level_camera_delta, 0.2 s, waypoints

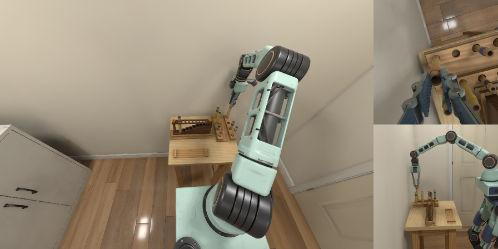R 312 581 651, 1 100 1, 3 1 -100, 18. Base. Camera 761, 0 78 62, 100 0 0

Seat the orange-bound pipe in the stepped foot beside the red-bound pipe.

R495455498500500500492 B500500501
